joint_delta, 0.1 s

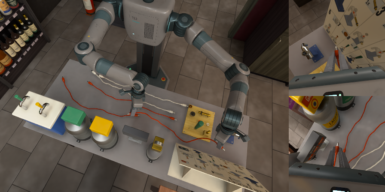R joints 93 -2 -88 81 -104 94 -34, 647 122 144, 28 -7 -96, -87 -44 -22, 15. L joints 76 64 -60 79 -117 95 -107, 666 644 151, 22 25 -94, 89 -45 8, 15. Torso joints 636. Base. Camera 971 268 1081, -43 -11 -90, -33 94 4

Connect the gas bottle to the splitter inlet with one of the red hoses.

R517507521522504469401485 L514508515590545517457485 B500500500
